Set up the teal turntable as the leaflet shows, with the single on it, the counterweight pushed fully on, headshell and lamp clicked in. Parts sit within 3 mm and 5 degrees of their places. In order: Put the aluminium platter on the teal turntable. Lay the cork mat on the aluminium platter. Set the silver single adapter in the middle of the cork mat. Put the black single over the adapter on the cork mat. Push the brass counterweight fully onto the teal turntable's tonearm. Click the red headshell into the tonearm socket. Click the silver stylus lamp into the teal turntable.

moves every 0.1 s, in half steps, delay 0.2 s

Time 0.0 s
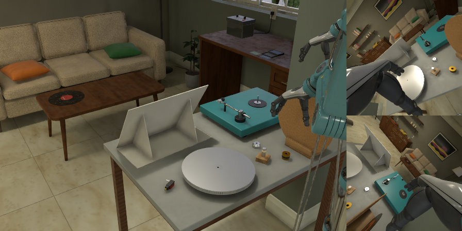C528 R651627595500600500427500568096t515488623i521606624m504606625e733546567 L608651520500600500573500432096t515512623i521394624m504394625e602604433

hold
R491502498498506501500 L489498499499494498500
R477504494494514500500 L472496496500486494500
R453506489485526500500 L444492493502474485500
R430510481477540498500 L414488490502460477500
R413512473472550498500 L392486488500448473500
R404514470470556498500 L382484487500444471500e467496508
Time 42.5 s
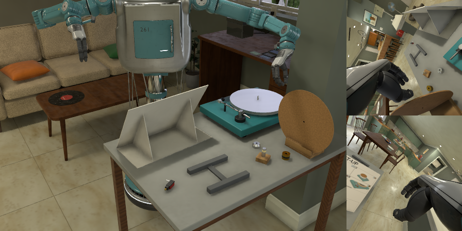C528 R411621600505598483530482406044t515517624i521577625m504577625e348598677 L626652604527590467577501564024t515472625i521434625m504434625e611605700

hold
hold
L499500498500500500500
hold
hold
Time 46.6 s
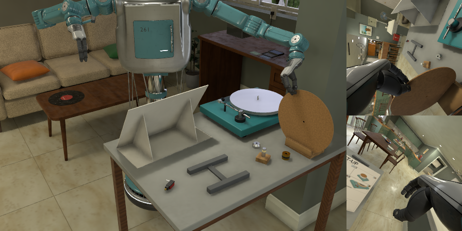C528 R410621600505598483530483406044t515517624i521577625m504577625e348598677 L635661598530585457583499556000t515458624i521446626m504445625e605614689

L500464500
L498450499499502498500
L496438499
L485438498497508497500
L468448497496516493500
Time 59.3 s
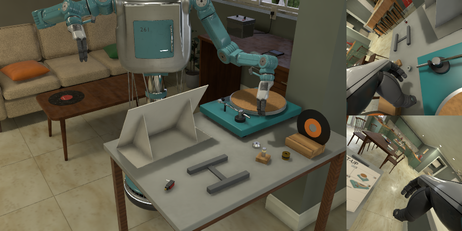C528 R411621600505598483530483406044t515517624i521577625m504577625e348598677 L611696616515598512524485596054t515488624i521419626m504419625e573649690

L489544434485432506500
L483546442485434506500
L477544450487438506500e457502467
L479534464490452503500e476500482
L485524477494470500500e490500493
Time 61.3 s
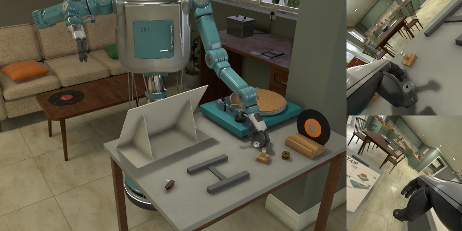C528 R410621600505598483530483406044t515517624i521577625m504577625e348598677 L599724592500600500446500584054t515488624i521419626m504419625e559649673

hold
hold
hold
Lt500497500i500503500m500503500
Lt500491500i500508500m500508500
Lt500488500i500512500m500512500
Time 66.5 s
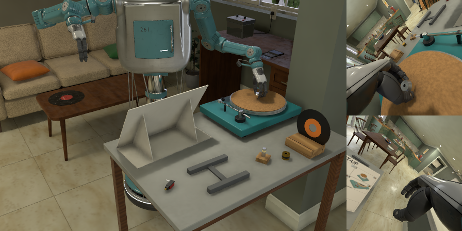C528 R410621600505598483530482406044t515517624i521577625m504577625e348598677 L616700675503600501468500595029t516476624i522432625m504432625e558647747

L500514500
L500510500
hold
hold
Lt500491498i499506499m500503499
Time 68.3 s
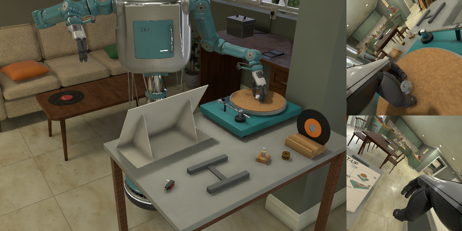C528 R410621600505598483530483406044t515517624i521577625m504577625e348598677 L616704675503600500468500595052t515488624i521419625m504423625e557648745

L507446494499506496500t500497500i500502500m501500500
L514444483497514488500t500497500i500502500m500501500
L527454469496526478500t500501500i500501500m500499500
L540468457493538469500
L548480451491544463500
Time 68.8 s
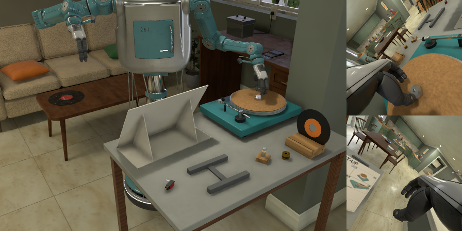C528 R410621600505598483530482406044t515517624i521577625m504577625e348598677 L619691672509600499475504597046t515483624i521421625m504424625e562645747

L549486448491546461500
L541490455492540467500
L530494468495528476500
L518496482497516484500
L508498491
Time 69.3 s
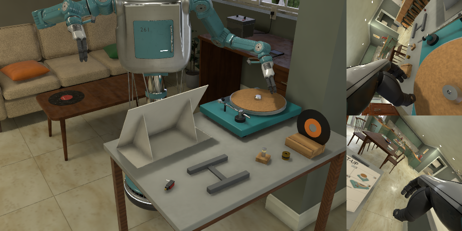C528 R411621600505598483530483406044t515517624i521577625m504577625e348598677 L631687660535592484514512598046t515484624i521422625m504423625e574641744

hold
hold
hold
B498503495
B493511482
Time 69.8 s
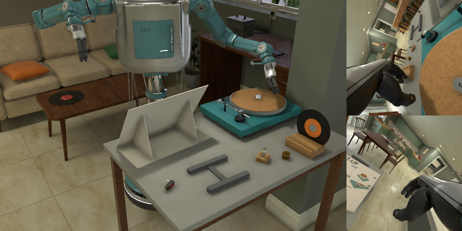C528 R410621600505598483530483406044t515517624i521577625m504577625e348598677 L633686658539590482519511597046t515484624i521422625m504423625e575641743

B485522464
B479531450
B477536442
B477536442
L499500498 B480531449
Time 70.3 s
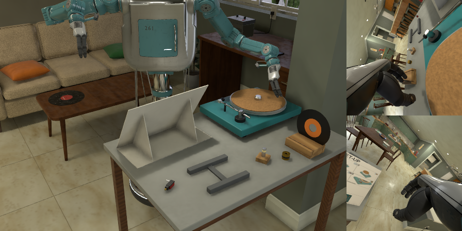C528 R407621620503598483516482403044t515517624i521577625m504577625e356598705 L636686645536590476533512594046t515484624i521422625m504423625e590641738

B486522463
B493511481
hold
hold
hold
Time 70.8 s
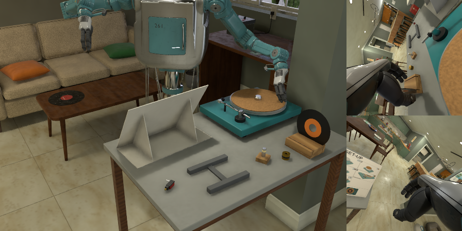C528 R407621635501598482505482402044t515517624i521577625m504577625e366598726 L637686634533590472544511589046t515484624i521422625m504423625e603641731

hold
hold
hold
hold
L505498490496508495500t500496500i500504500m500504500
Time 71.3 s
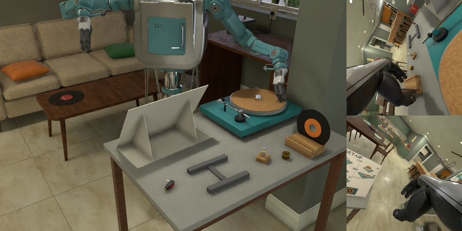C528 R407621635501598483505483402044t515517624i521577625m504577625e366598726 L637686634533590472544512589046t515484624i521422625m504423625e602641731

L514496475494518487500t500491500i500509500m500510500
L523494456489532476500t500499500i500501500m500501500
L531492443482542468500t500493499i500504499m500502499
L535490436481548464500t500497500i500504500m500505500
L536490437481548464500i500504500m500505500
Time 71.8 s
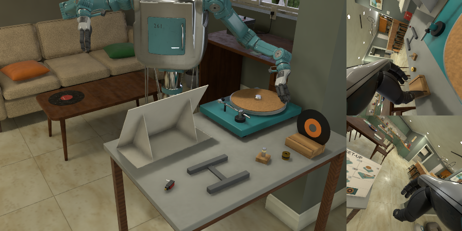C528 R407621635501598483505482402044t515517624i521577625m504577625e366598726 L640685627538584461559510580037t515479624i521427625m504428625e605640728

L529490450485538471500t500498500i500503500m500504500
L519494465490524480500t500498500i500501500m500501500
L510496483495512489500t500491498i500505499m500503499
Lt500501500i500499500m500501500
Lt500495499i500503499m500502499
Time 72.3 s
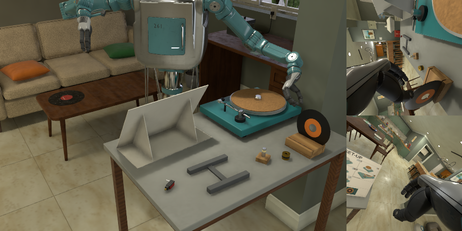C528 R407621635501598483505483402044t515517624i521577625m504577625e366598726 L648682613540567437584501555024t516472624i521433625m504434625e611639712

Lt499502501i500499501m500499501
L500502500t500498500i500501500m500501500
L503506497501500502500t501491498i500505499m500503499
L509514489t500502500i500500501m500499500
L515522481
L518526476501500502500
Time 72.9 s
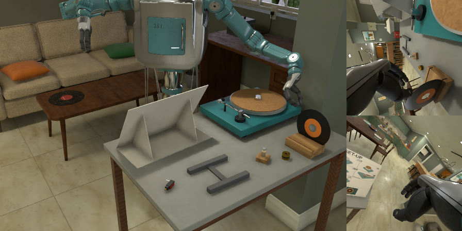C528 R407621635501598483505482402044t515517624i521577625m504577625e366598726 L648683613540567437584502555015t516466623i521436624m504436624e611639712

L518526476
L515524479
L510518485500498500500
L507512490
hold
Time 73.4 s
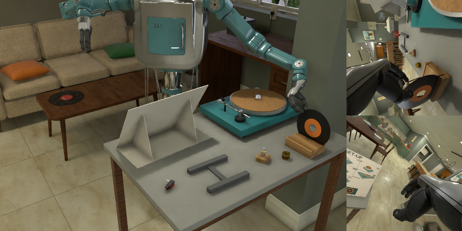C528 R407621635501598483505483402044t515517624i521577625m504577625e366598726 L652690607539567437584502555024t515473624i521433626m504433625e611638701

hold
hold
Lt500497500i500507499m500505500
hold
Lt500497501i500506500m500505500
Lt500497501i500504500m500505500
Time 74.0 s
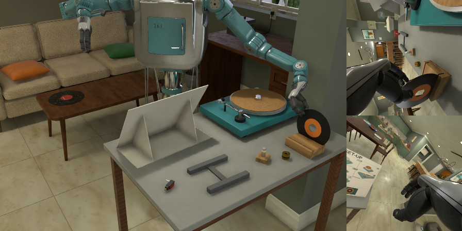C528 R407621635501598483505482402044t515517624i521577625m504577625e366598726 L653691606539567438583502555020t515471624i521437625m504436625e611638698

Lt500497500i500505500m500505500
Lt500495500i500505500m500505500
Lt500495500i500505500m500505500
Lt500495500i500505500m500505500
Lt500495500i500504500m500505500
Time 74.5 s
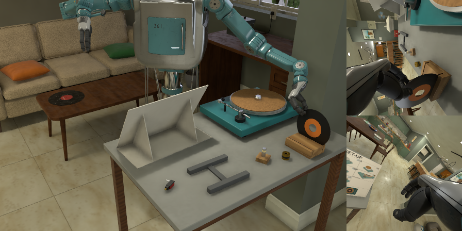C528 R407621635501598483505483402044t515517624i521577625m504577625e366598726 L653691606539567438583502555007t515466624i521445626m504444625e611638698

Lt500495500i500502500
Lt500498500i500502499m500501500
Lt500493497i500507497m500503498
L500498500t501486495i499511496m500505497
L500490500t502482492i499514494m501506496
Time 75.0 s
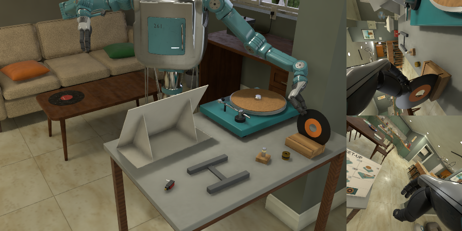C528 R407621635501598483505483402044t515517624i521577625m504577625e366598726 L653690606539567438583502555000t515462625i521448626m504448626e611638698

L500478500m501506497
L500464500t502482493
L498452501501502498500
L492442502503502495500
L477440507509504487500
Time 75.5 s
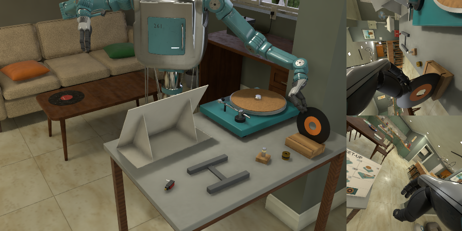C528 R407621635501598483505483402044t515517624i521577625m504577625e366598726 L653686606539567438583503555000t517461624i524450625m505449625e612637700

L456442515516508475500
L439446526521510465500
L427454536524510460500
L420466546521508456500
L421478556516504456500e490498553
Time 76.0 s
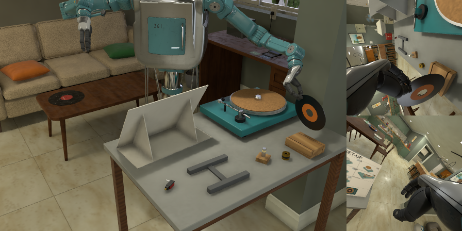C528 R407621635501598483505483402044t515517624i521577625m504577625e366598726 L643670611550566444584477549000t516462624i524451625m505449625e619629716

L428494567512500457500
L434508573507498458500
L443522575506498457500
L454532570508502456500
L459536560514506456500
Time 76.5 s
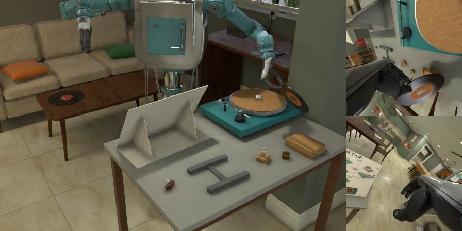C528 R407621635501598483505483402044t515517624i521577625m504577625e366598726 L626667626570550450571444543000t516462624i524451625m505449625e615630728

L462534549521508456500e465524516
L463528544529506458500e474526497
L458524548535500463500t502480493m500506497
L454522555537492470500
L451524566535486477500
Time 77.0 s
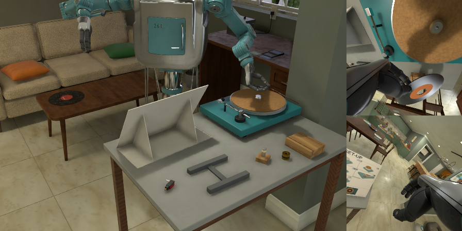C528 R407621635501598483505483402044t515517624i521577625m504577625e366598726 L615675641583527452544415529000t516462624i524451625m505449625e604637736

L451528577532480482500
L453532580528474490500
L458532579524470495500
L462532578520470496500i495513495m500507497
L469526565514476498500
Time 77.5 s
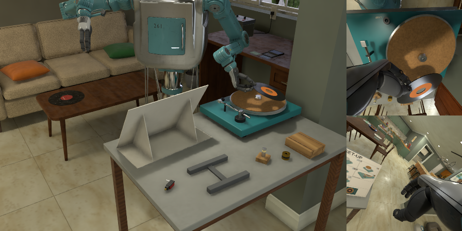C528 R407621635501598483505483402044t515517624i521577625m504577625e366598726 L602682662594522474524403504000t516462625i524451625m504449625e592646735

L479520548511482501500e458510521
L489512528506488500500t503481492i502511496m501504498e463508517
L495506512
L499502502500498500500
hold
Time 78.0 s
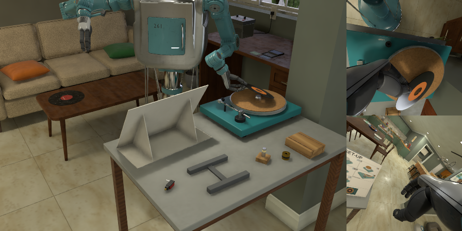C528 R407621635501598483505483402044t515517624i521577625m504577625e366598726 L596687676597523493523403498000t516462625i518450625m504451625e583649739

hold
L501504502504502499500
L502512506506504500500
L503520510508506500500
L501526510510506499500t501480492i501512495
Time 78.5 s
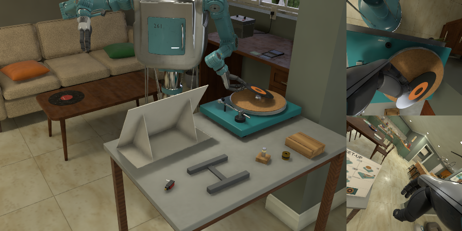C528 R407621635501598483505483402044t515517624i521577625m504577625e366598726 L596688677597523493523403497000t516462625i519450625m504451625e583648739

L500528508
L499526502502502501500
L500524500501502504500
L500520500501500510500
L500516500501500518500
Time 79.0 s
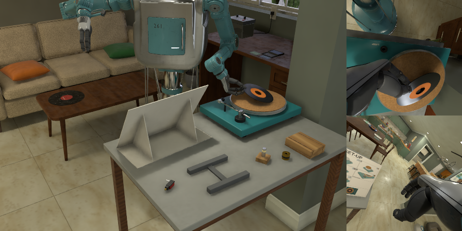C528 R407621635501598483505483402044t515517624i521577625m504577625e366598726 L596694678597523491523403491000t516462625i522451625m504450625e583648739

L500512500503500526500
L502508499505500530500
L502506499505500530500
L502504499502500522500
L502504499503500516500
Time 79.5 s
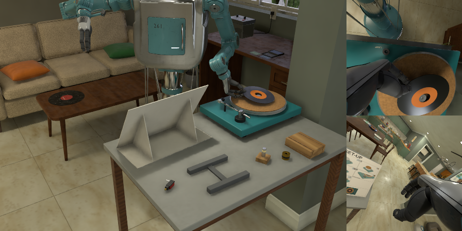C528 R407621635501598483505482402044t515517624i521577625m504577625e366598726 L596699678591540492539409488000t516461624i523450626m504449625e585647741

hold
Li497514494m500506496
L500500500
hold
hold
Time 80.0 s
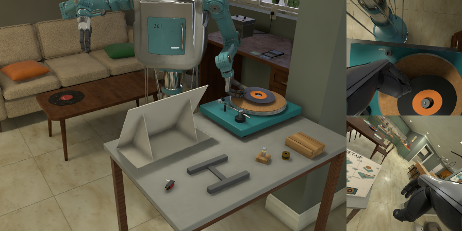C528 R407621635501598483505483402044t515517624i521577625m504577625e366598726 L596700678586551492550414487000t517461624i524449626m504449625e587646741

L500500500499500496500
L500498500499500490500i495515493m501507496
L500496500497500484500
L498494501497500476500
L498492501498500471500i497514494
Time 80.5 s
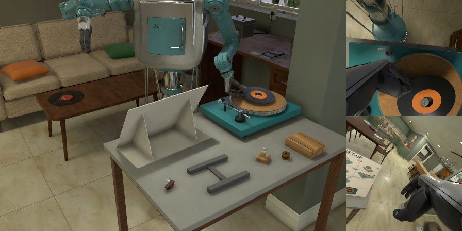C528 R407621635501598483505483402044t515517624i521577625m504577625e366598726 L596699678588546492545412488000t517461624i523450626m504449625e586646741

L498492501496500472500
L500494500496500478500
L500496500498502486500
L500498500500500492500
L500498500
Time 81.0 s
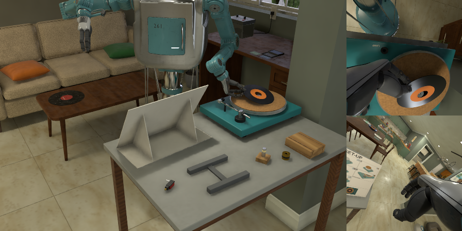C528 R407621635501598483505483402044t515517624i521577625m504577625e366598726 L596697678596527491526404490000t516461624i525451625m504449625e584648739

hold
hold
L499500498
L498500494500498500500
L499502488500494500500
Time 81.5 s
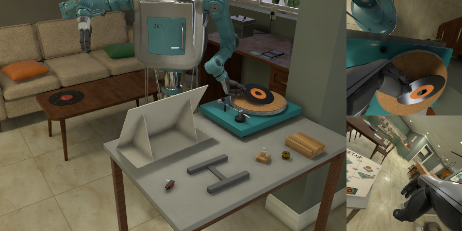C528 R407621635501598483505482402044t515517624i521577625m504577625e366598726 L596696678597523491522403491000t516462624i525452625m504449625e584648739

L497500484500490500500t502480492i494513494
L497500484500488500500
L499500482500488500500
L499500484500490500500
L499502488500492500500
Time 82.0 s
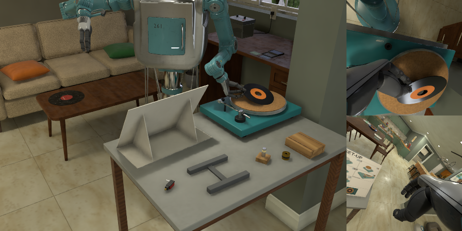C528 R407621635501598483505483402044t515517624i521577625m504577625e366598726 L596697675597523498523403492000t516462625i526453625m504449625e581651735

L500504492
hold
L500502500t503479492
hold
hold
hold
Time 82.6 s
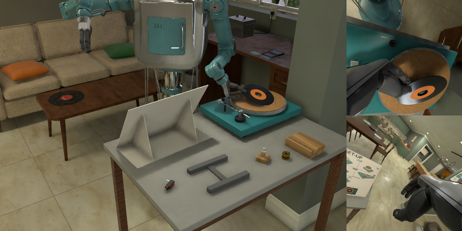C528 R407621635501598483505483402044t515517624i521577625m504577625e366598726 L596697673597523503523403493000t517462625i526453625m504449625e579653731

L500500500501500504500
L500500500500500508500
L502502499500500515500t504478491
L502504501498502523500
L502506501498500530500
L502506501501500531500e502494514
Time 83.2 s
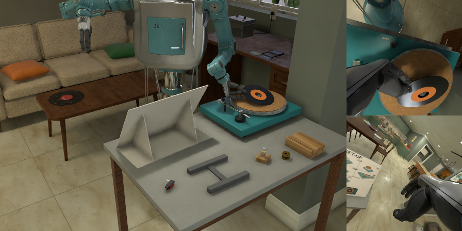C528 R407621635501598483505483402044t515517624i521577625m504577625e366598726 L596698673594533502534406493000t517462625i526452625m504449625e580652733

L502504499502500527500
L500502500499500519500
hold
Li492514493
hold
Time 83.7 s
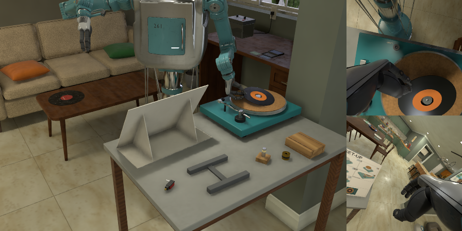C528 R407621635501598483505483402044t515517624i521577625m504577625e366598726 L596699673586551502551414494000t518462624i527451625m504449625e581651735

hold
L500500500501500498500
L500498500502500491500
L500494500501500481500
L499492498501500475500
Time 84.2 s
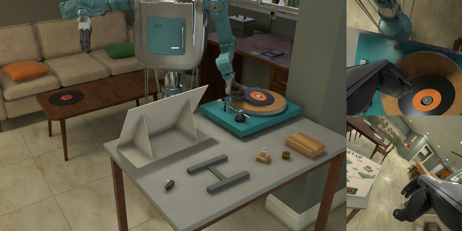C528 R407621635501598483505483402044t515517624i521577625m504577625e366598726 L596699673587550502550413494000t518461624i526451625m504449625e581651735

L498492499500500471500
L498492501500500471500
L498494501500500477500
L500496500502500485500
hold
